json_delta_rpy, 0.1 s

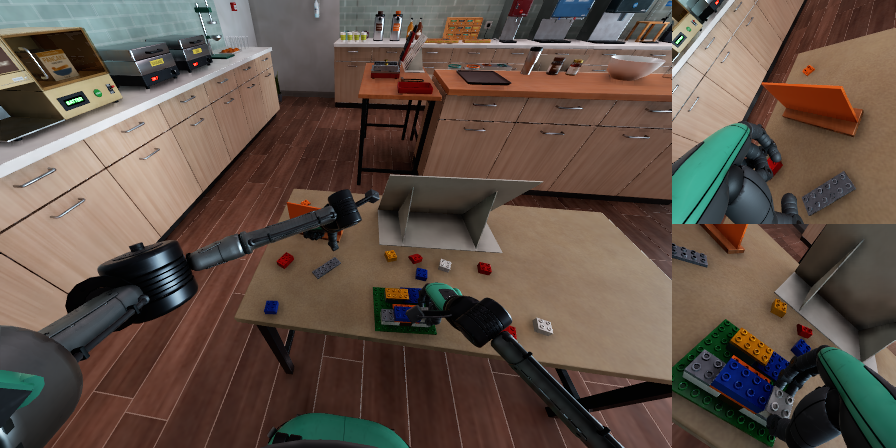R 406 -184 776, 0 1 -100, 100 6 0, 25, tips 15 26 124, 24 67 125, 5 67 125, -10 43 56, -22 42 51. L 549 100 855, -1 -1 -100, -70 -71 1, 24, tips 16 -20 106, 16 -74 108, 6 -44 74, -10 -40 66, -21 -39 59. Base. Head 7 40. Camera 117 10 1351, 71 9 -70, 12 -99 -1

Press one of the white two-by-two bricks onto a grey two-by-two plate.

{"right": {"position": {"x": 0.0, "y": -0.5, "z": -3.3}, "rotation": {"roll": 0.0, "pitch": 0.2, "yaw": 0.0}, "grip": 0.11}}
